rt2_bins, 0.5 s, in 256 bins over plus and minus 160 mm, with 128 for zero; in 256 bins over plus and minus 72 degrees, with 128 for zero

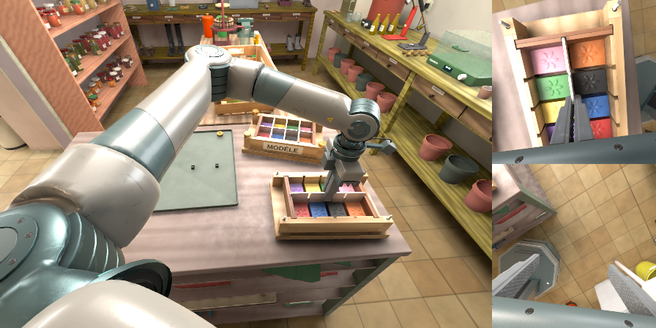R 432 -380 1031, 0 0 -100, 0 -100 0, 128. L 572 67 912, 0 0 -100, -82 -57 0, 3. Base. Head 34 45. Camera 123 44 1424, 58 40 -71, 56 -83 0

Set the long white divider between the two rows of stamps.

0 128 128 128 128 128 128 0 128 128 119 128 128 128 255 128 128 128 128 128
